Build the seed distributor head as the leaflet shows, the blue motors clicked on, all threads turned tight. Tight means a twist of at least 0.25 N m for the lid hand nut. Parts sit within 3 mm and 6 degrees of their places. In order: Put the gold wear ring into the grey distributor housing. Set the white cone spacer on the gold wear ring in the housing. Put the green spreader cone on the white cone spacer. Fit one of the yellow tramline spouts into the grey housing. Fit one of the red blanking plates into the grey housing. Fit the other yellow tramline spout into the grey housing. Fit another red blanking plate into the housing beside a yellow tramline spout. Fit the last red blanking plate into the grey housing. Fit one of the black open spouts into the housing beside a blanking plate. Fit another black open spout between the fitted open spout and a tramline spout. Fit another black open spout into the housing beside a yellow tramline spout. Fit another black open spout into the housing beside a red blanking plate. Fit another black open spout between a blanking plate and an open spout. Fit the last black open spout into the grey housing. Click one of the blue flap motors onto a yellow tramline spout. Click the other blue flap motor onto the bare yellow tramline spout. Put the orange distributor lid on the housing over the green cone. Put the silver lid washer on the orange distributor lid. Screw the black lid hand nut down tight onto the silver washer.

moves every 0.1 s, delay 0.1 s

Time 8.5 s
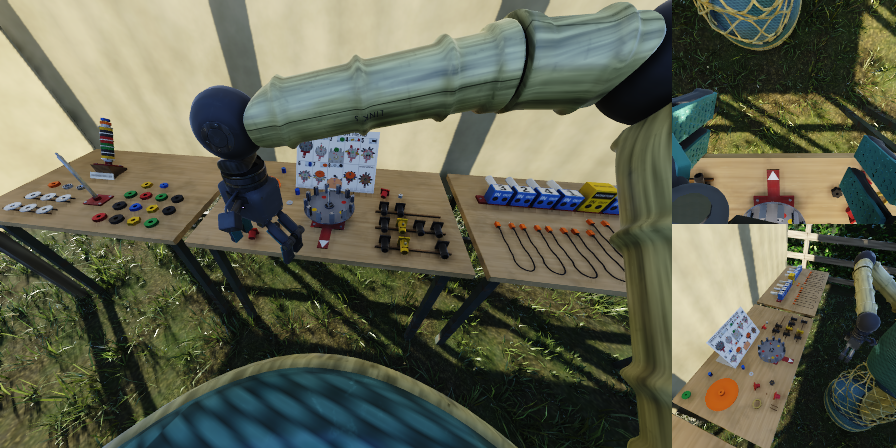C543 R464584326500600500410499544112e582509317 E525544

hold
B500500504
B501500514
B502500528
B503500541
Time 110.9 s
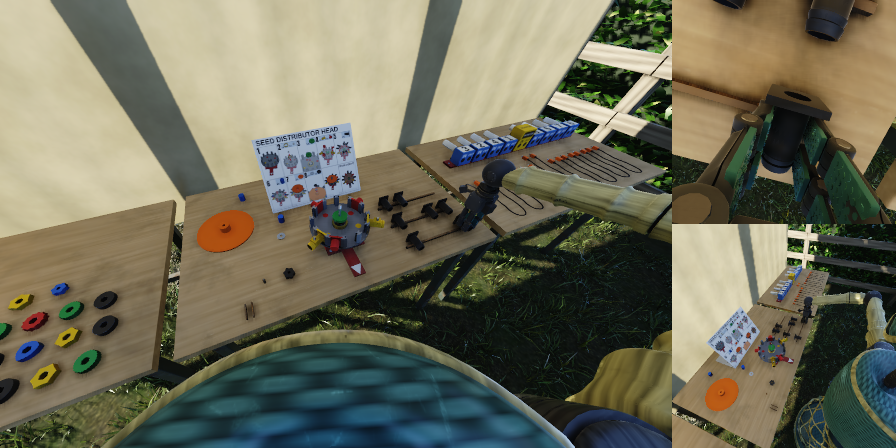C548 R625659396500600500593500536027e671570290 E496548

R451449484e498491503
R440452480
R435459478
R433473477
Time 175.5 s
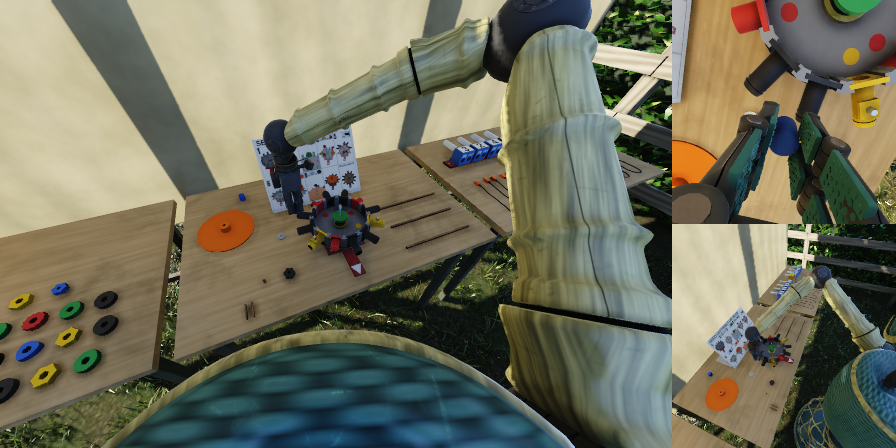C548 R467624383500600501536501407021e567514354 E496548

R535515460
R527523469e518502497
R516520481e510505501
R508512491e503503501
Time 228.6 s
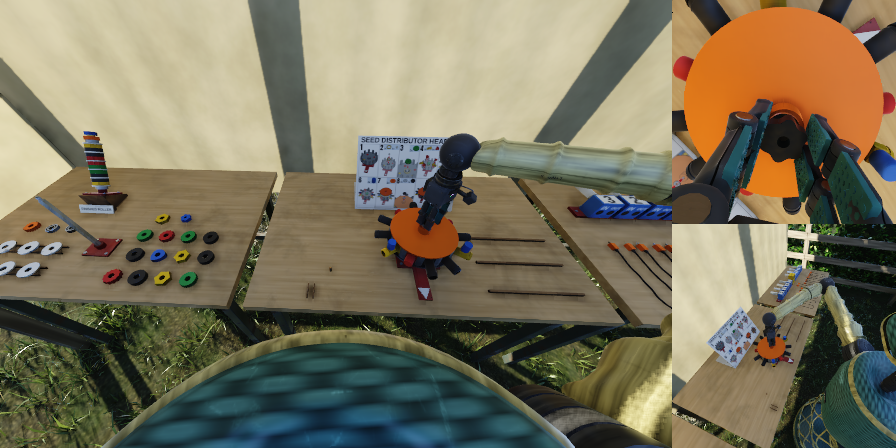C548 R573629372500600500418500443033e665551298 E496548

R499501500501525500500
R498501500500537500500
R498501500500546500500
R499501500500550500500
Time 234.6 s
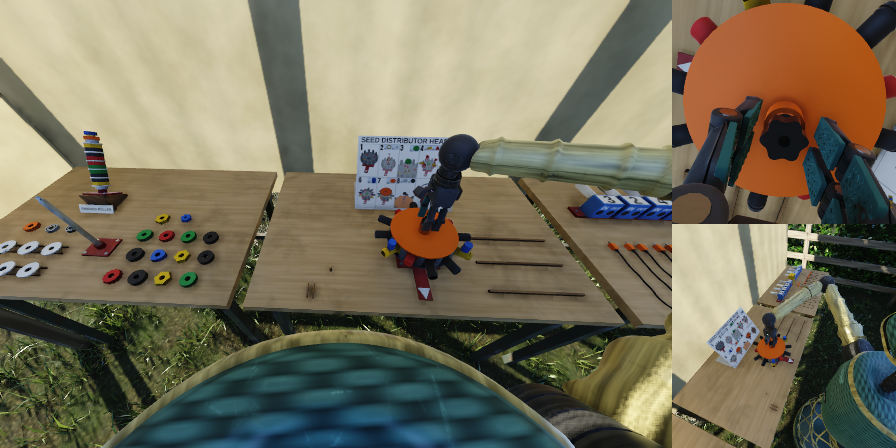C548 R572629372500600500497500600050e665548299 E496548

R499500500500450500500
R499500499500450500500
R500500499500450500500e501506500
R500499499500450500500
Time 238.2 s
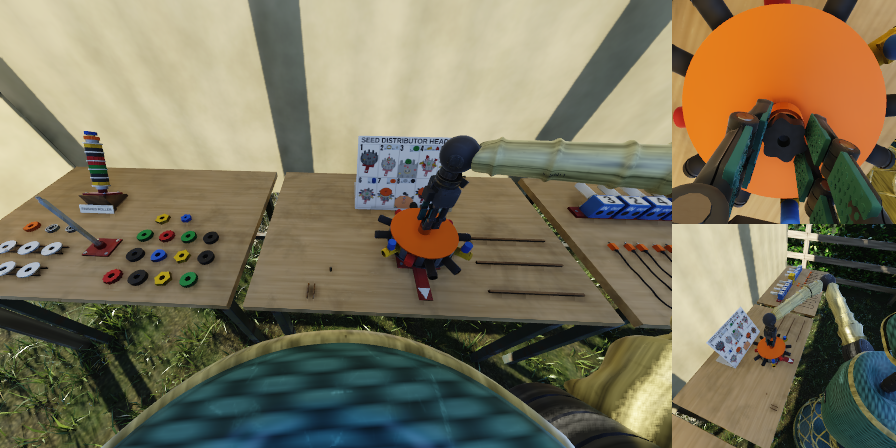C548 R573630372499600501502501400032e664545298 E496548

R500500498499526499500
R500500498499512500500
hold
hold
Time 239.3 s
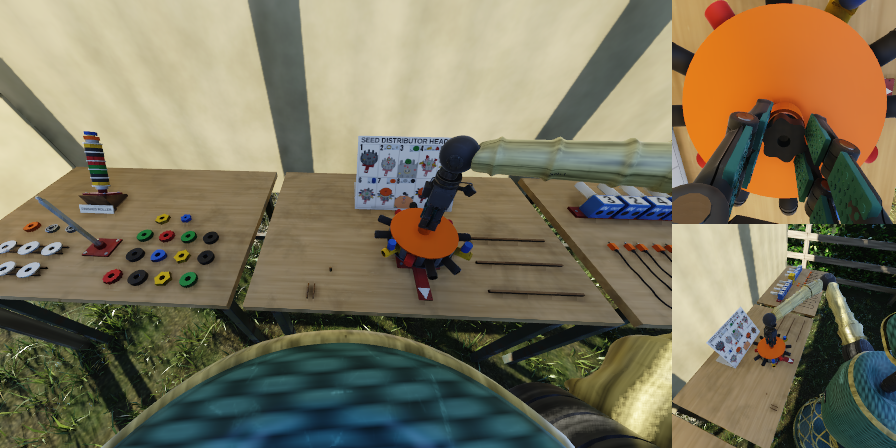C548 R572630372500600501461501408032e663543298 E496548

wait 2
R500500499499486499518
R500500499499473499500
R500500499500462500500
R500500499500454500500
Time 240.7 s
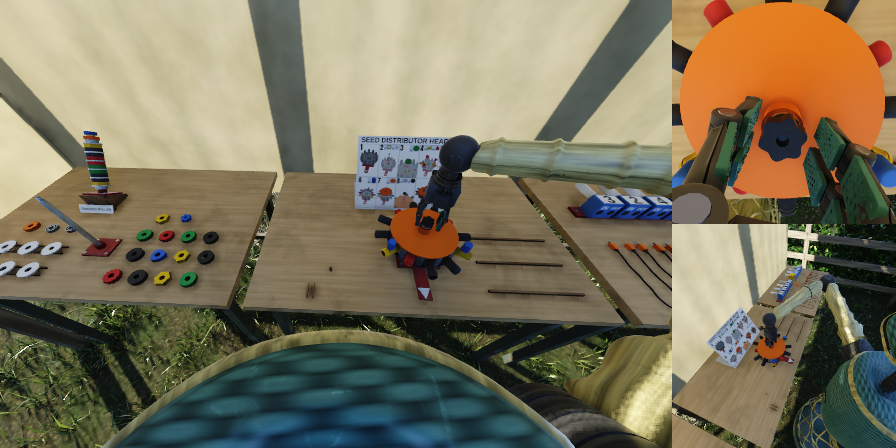C548 R573630372500600500596500471050e664545298 E496548

R499499500499450500500
R499499500500450500500
R499500500500450500500
R499500499500450500500
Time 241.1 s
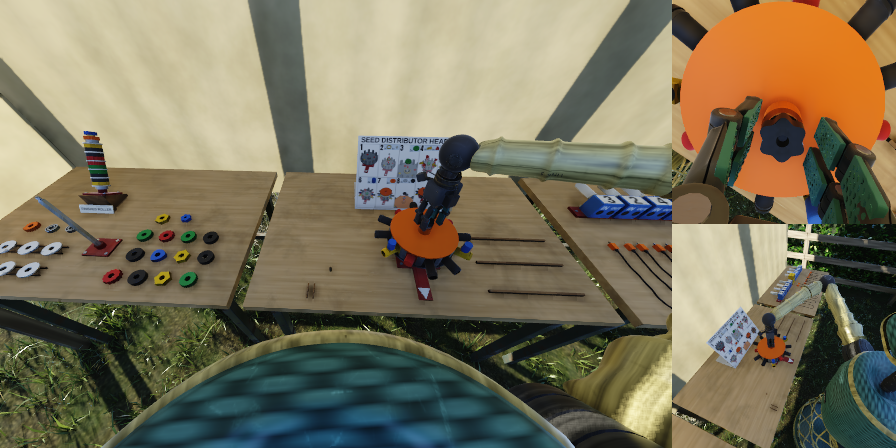C548 R573630372500600500589500545050e664546299 E496548

R499499500500450500500e501504500
R499499500500450500500
R499500499500450500500
R499500499500450500500
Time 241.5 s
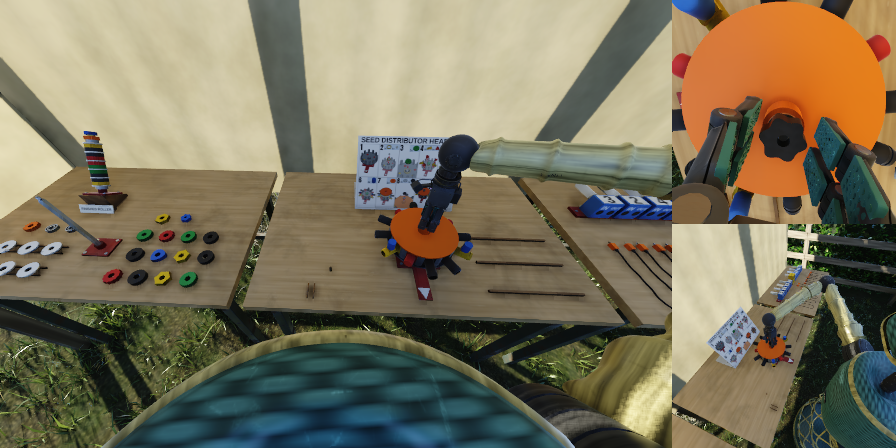C548 R572630372500600500534500594050e664547299 E496548

R499500499499450500500
R499500500499450500500e502504500
R499500500500450500500
R500499499500450500500
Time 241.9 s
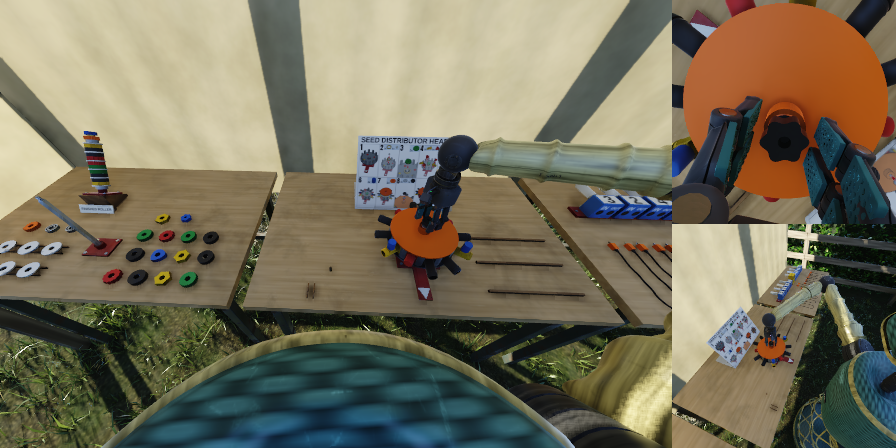C548 R572630372500600500460501591050e664548299 E496548

R500499499500450500500
R499500499500450500500
R499500500500450500500e501504500
R500500500500456500500
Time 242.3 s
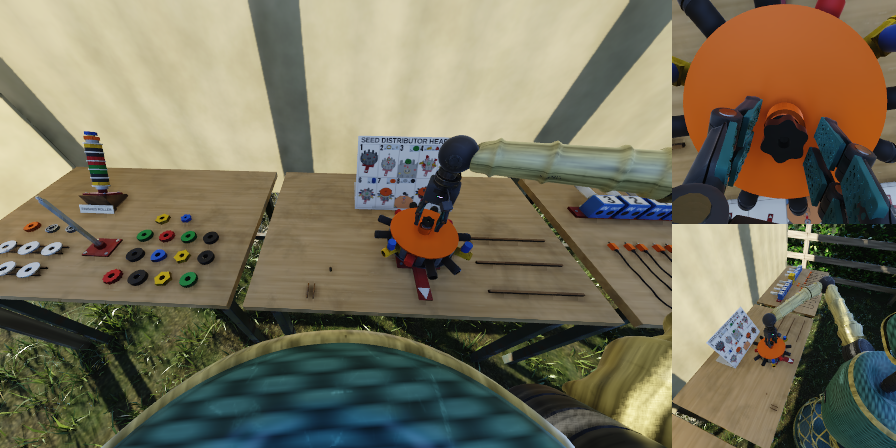C548 R572630372500600500408500539050e665549299 E496548

R500500500500466500473
R499499499500488500500
R499499500500512500500
R499499500500532500500
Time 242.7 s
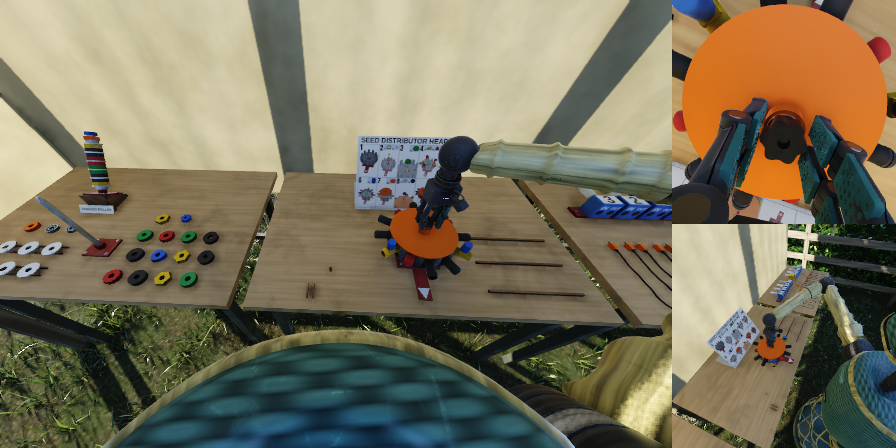C548 R572630372500600500400500493034e665550299 E496548

R499499499500544500500
R499499499500549500500e499500501
R499499499500551499500
R499499500500551500500
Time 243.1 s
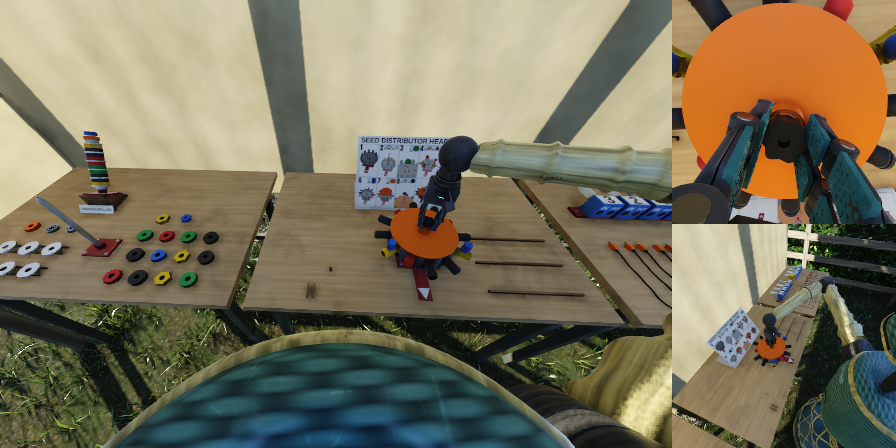C548 R572630372500600500413500549032e665550299 E496548

R499499500500551500500
R499499500500551499500e499498501
R499499500500550500500
R500499500500550500500
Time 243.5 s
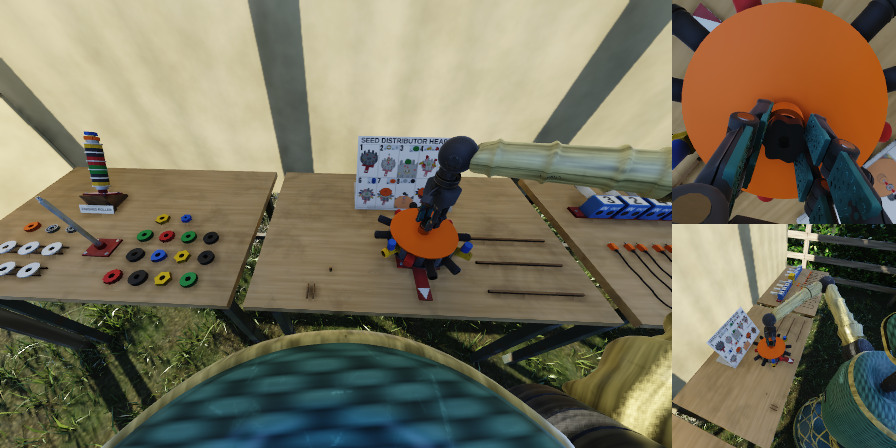C548 R572630372500600500472500596032e664548299 E496548

R500499500500550500500
R500499500500550500500e500500500
R500499500500550500500
R500499500500550500500
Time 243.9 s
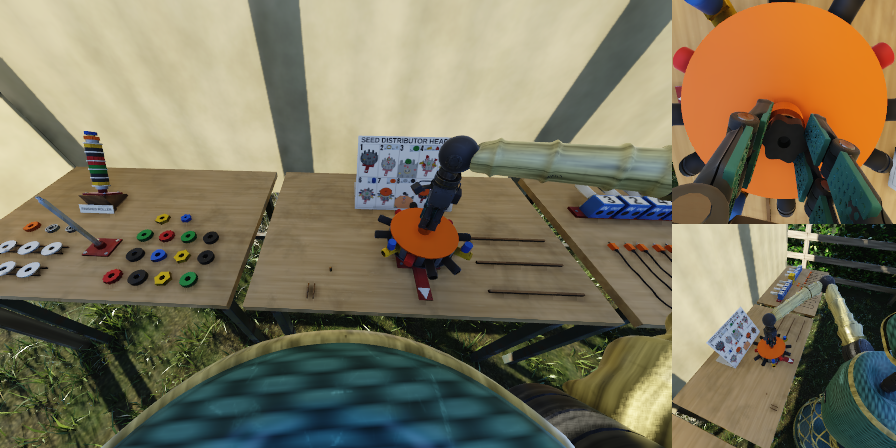C548 R572630372500600500545500589032e664548299 E496548

R500499500500550500500
R500499500500550500500
R501499500500550500500e499500500
R501499499500551500500
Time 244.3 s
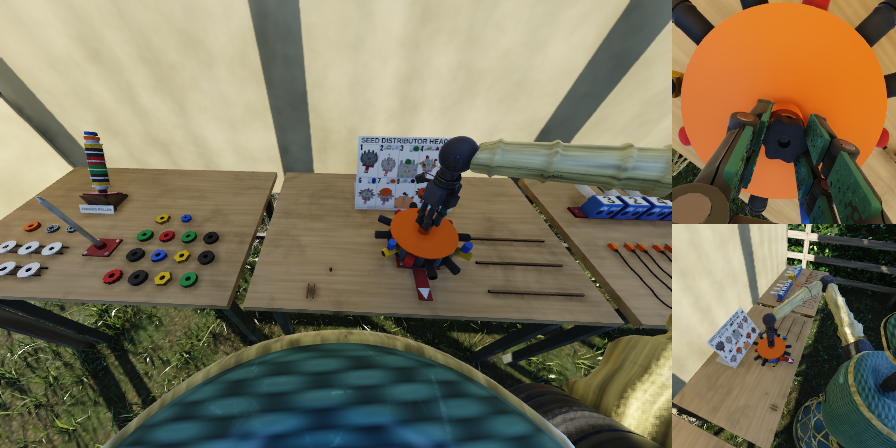C548 R572630372499600500594500534032e664546299 E496548

R501499499500551500500
R501499499500550500500
R501499499500550500500
R500499499500550500500e499498500
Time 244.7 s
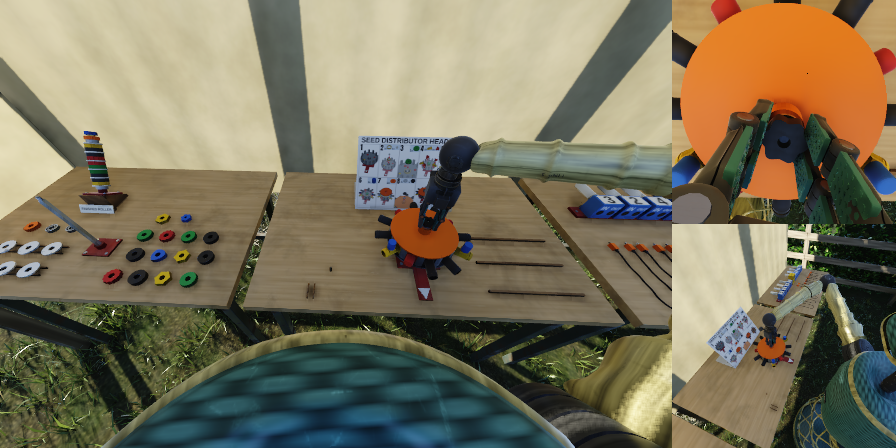C548 R573630372499600500592501460032e664545298 E496548

R500499499500550500500
R500499498500550500500
R500499498500550500500e500499499
R500499498500550500500
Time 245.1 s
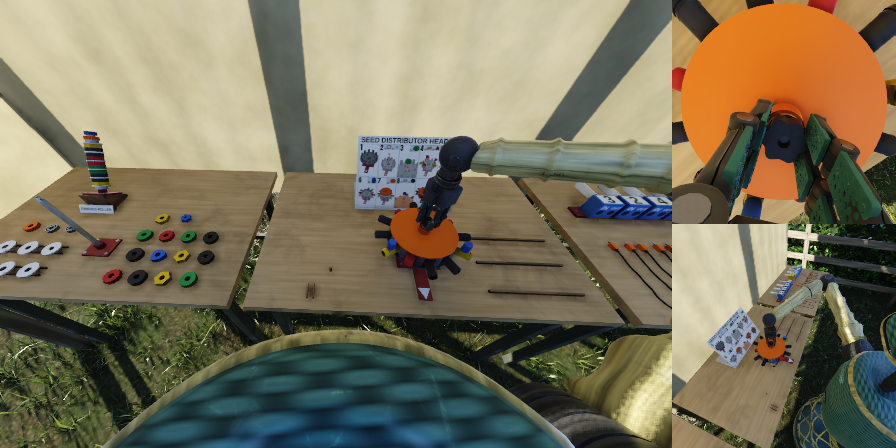C548 R572630372500600501539501408032e663544298 E496548

R500499498500546500500
R500499498500538500500
R500499498500526500500
R500499498500512500500
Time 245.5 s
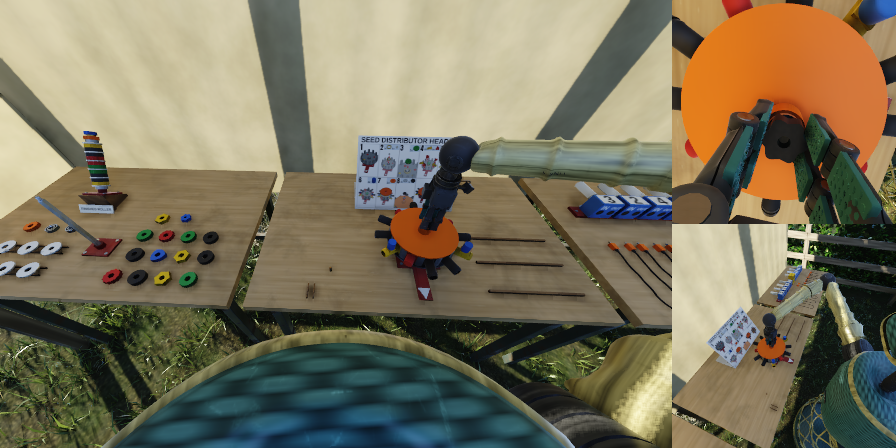C548 R573630372500600501472501404032e663542298 E496548

hold
hold
R500499499500500500500
hold
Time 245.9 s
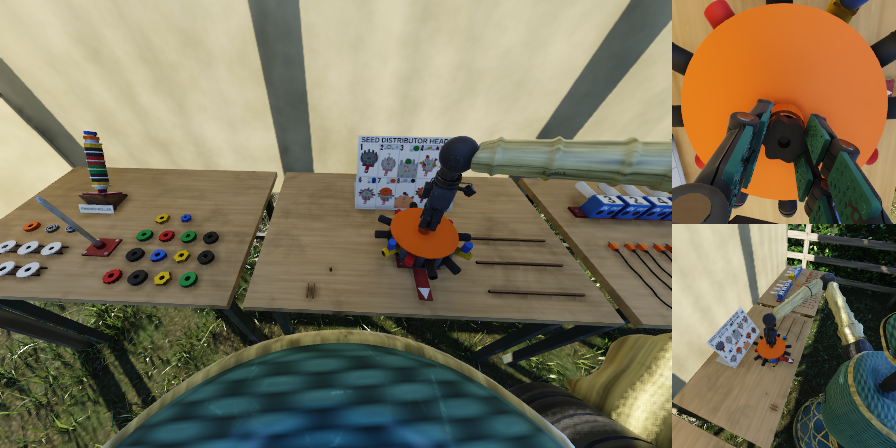C548 R573630372500600501462500408032e663542298 E496548

hold
hold
R500500500500500500500
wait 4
R500500500500500500500
hold
hold
hold
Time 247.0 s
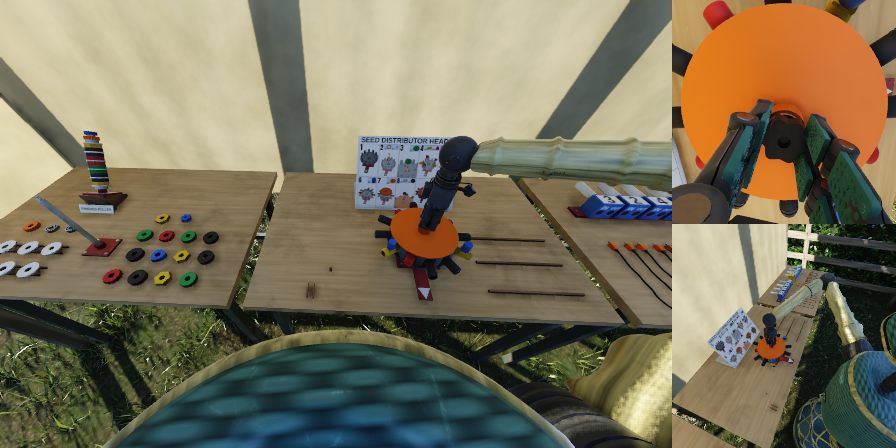C548 R573630372500600501461500408032e663542299 E496548

R500499499500486500518
R500499498500472500500
R500499498500461500500
R500498499500454500500
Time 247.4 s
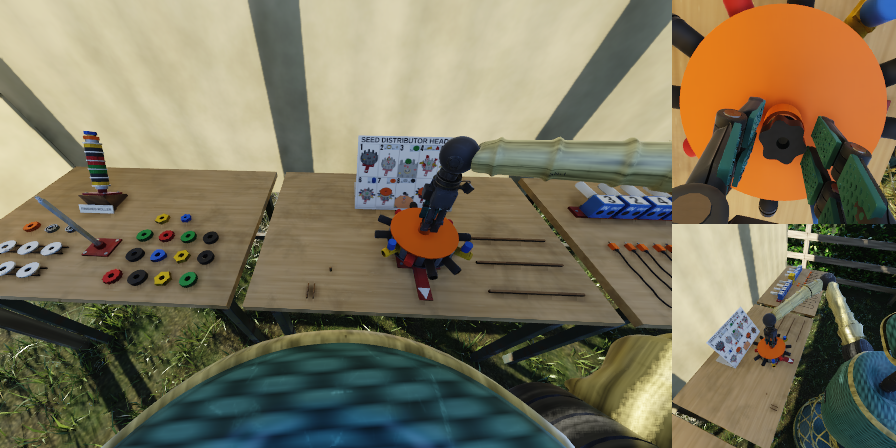C548 R573630372500600500487500401050e663542298 E496548

R499499500500451500500
R499500501500450500500e501505501
R500500500500450500500
R500501500500450500500
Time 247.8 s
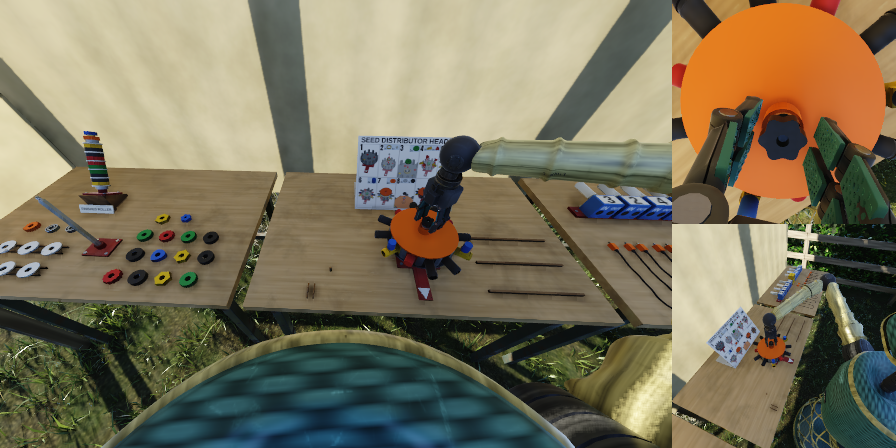C548 R573630372499600500558501419050e664544298 E496548

R499500500500450500500
R499499500500450500500e500504501
R499499500500450500500
R499500500500450500500
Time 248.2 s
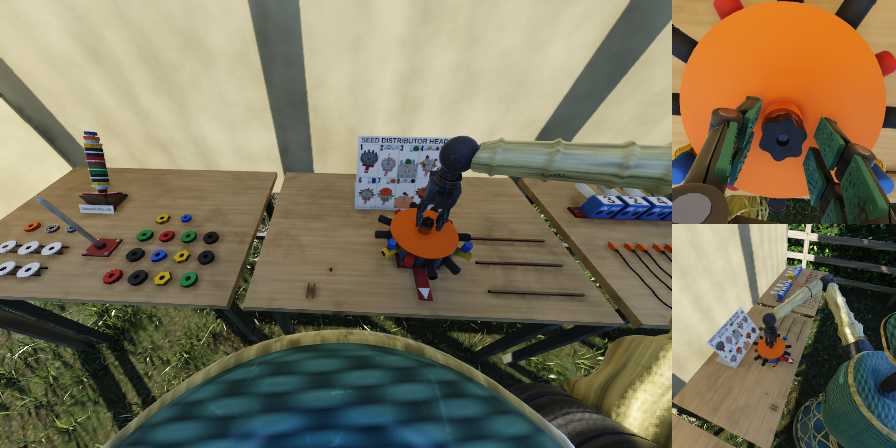C548 R573630372500600500598500481050e664545299 E496548

R499500500500450500500
R499500500500450500500e501505500
R499499500500450500500
R500499500500450500500
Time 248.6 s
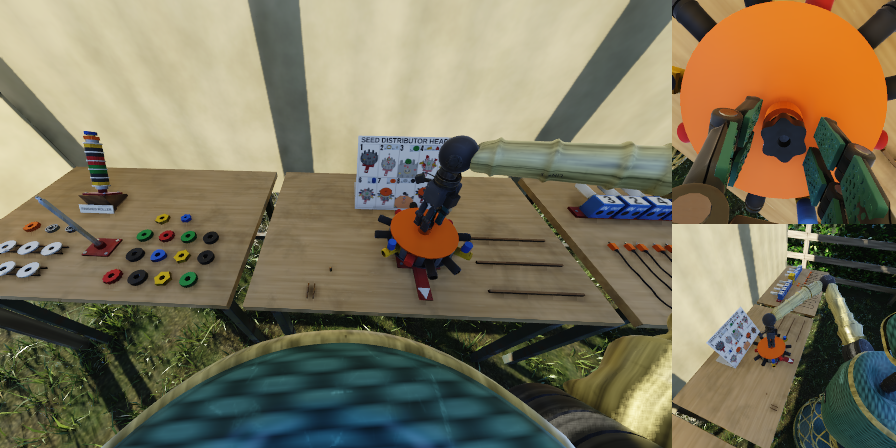C548 R573630372500600500584500554050e664546299 E496548

R499500500500450500500
R499500500500450500500
R499500499500450500500e501504500
R499500499500450500500
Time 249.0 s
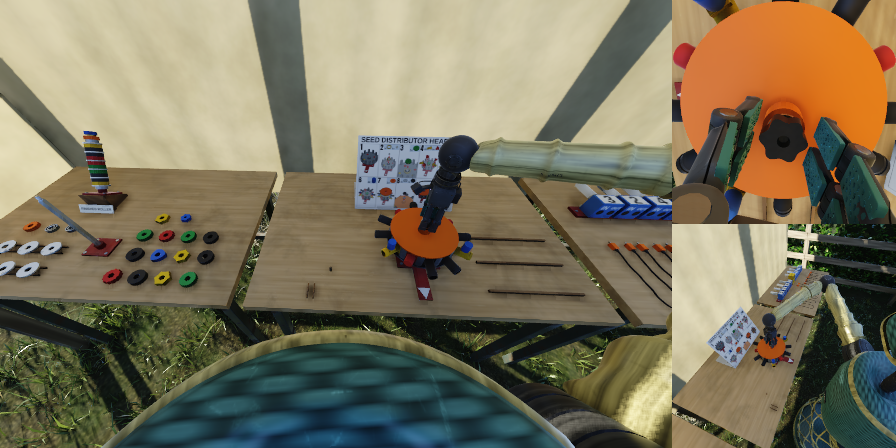C548 R572630372500600500524500597050e664546299 E496548

R499500499500450500500
R499499500500450500500
R499499500499450500500e502505500
R499500499499450500500
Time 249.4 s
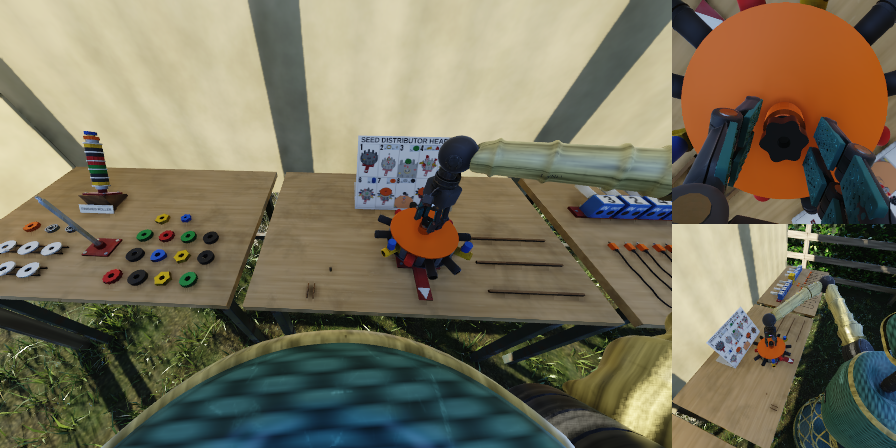C548 R572630372500600500451500587050e664548299 E496548

R500500499500450500500
R500500499500450500500
R499499499500450500500
R499500500500456500500
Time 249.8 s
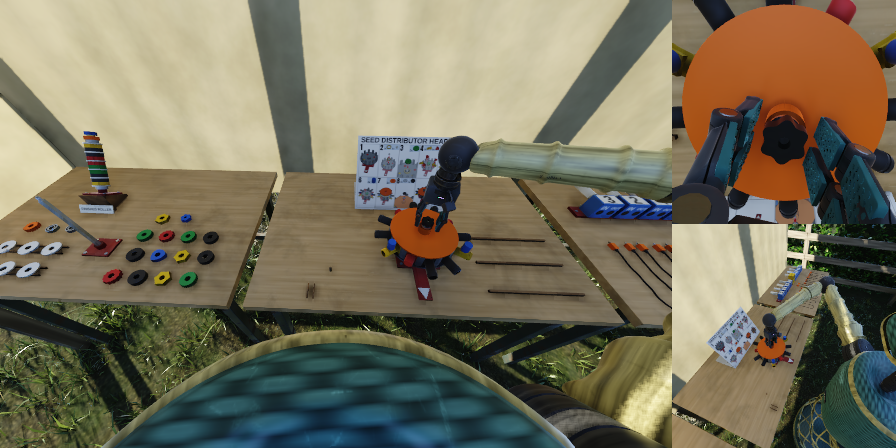C548 R572630372500600500404500529050e665549299 E496548

R500500500500466500473
R500500500500488500500
R499499500500512500500
R498499500500532500500e499500501
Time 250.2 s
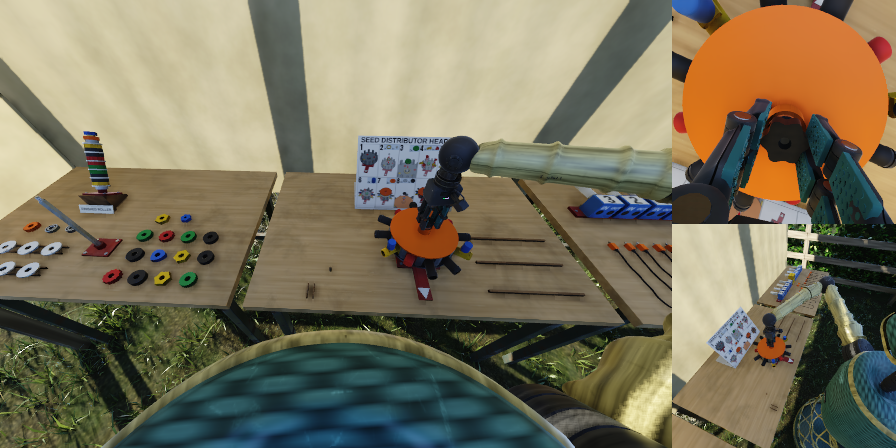C548 R572630372500600500400500495034e665549299 E496548

R498499500500544500500
R498499500500550500500
R498499500500551500500e499498501
R499499501500551500500
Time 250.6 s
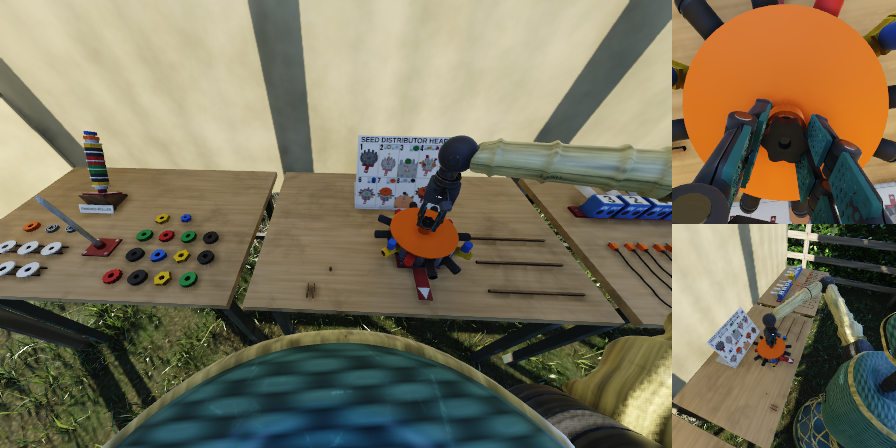C548 R572630372500600500418500557034e664548299 E496548

R499499501500551500500
R499499501500550499500e500500501
R500499501500550499500
R500499501500551499500
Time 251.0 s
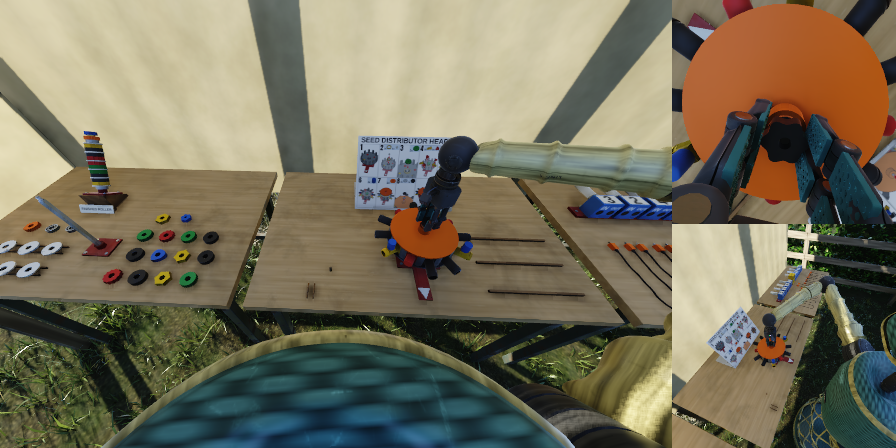C548 R572630372500600500480500598034e664548299 E496548

R500499501500551499500
R501499501500550499500
R501499501500550499500
R501499500500551499500
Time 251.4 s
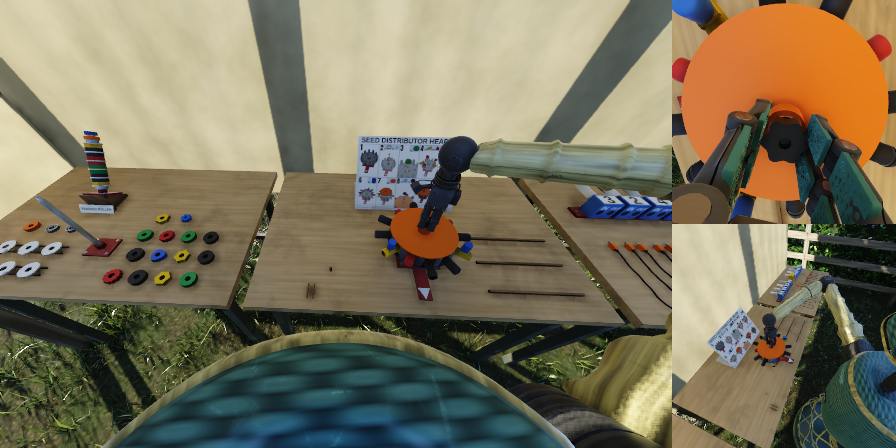C548 R572630372499600500552500585034e664547299 E496548

R502499500500551499500e500501500
R502499500500550499500
R502499499500550499500
R501499499499551500500
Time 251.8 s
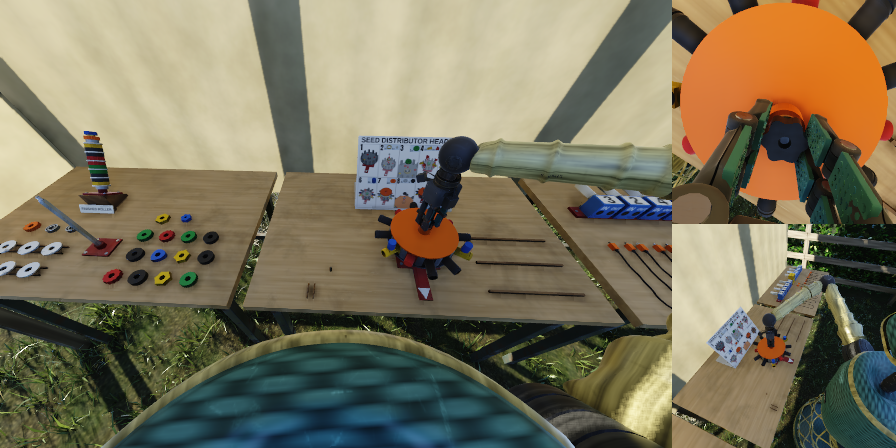C548 R572630372500600501597500526033e664547299 E496548

R501499499499551500500
R501499499500551500500
R501499499500551500500e500499499
R501499499500550500500
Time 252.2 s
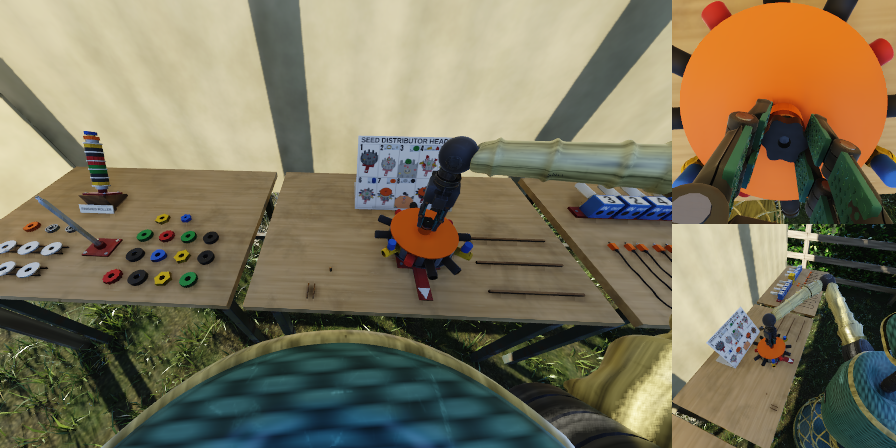C548 R572630372500600500587500451033e664544299 E496548

R501499498500550500500
R501499498500550500500
R501499498500551500500e500499499
R500499498500551500500
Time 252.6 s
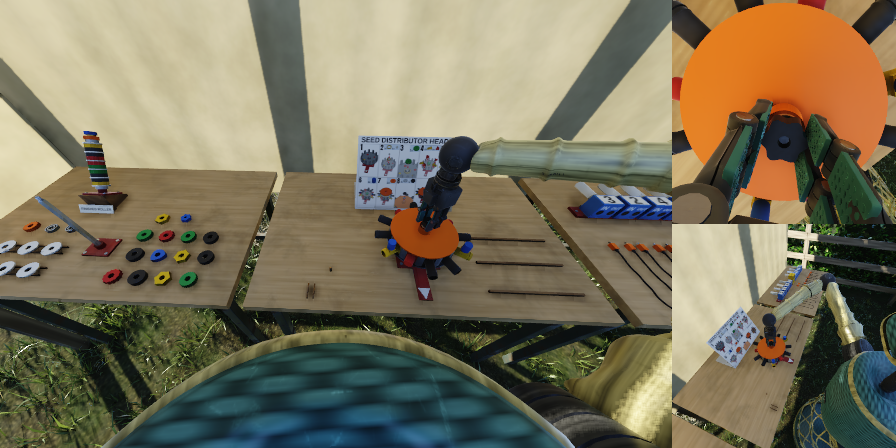C548 R573630372500600500530500405033e663543299 E496548

R500499498500546500500
R500499498500538500500
R500499498500526500500
R500499498500512500500
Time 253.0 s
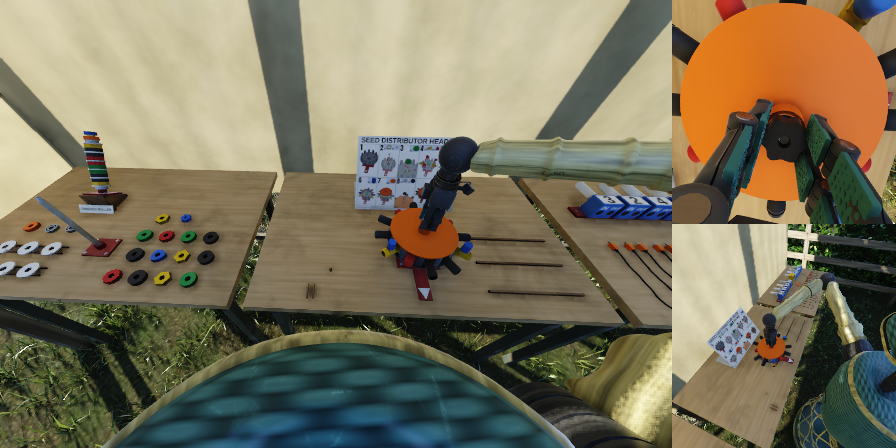C548 R573631372500600500469500405033e663542299 E496548

hold
hold
R499499499
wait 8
R500499499500488500517
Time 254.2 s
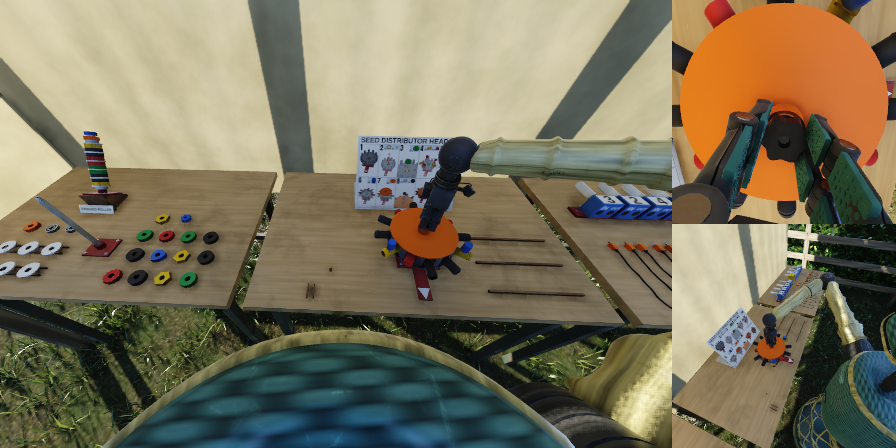C548 R572631372500600500463500407033e663542299 E496548

R500499498500474500500
R500499498500462500500
R500499499500454500500
R500500501500451500500
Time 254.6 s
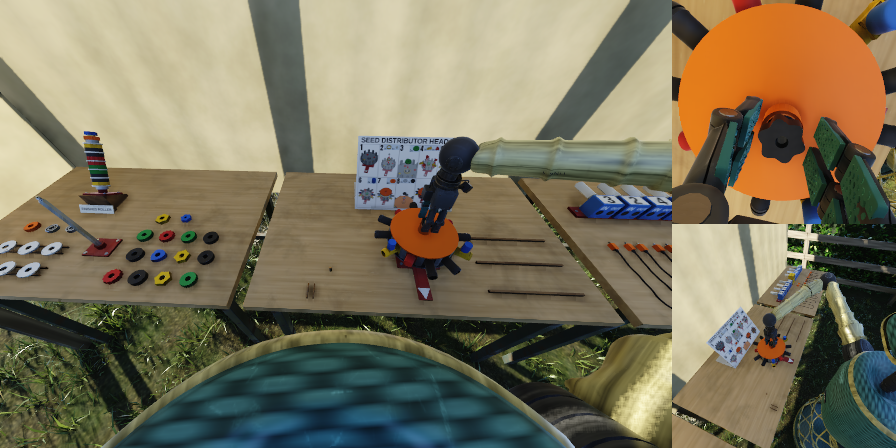C548 R573630372500600500496500400050e663542299 E496548

R499500501500450500500e501506501
R499499500500450500500
R500500500500450500500
R500500500500450500500
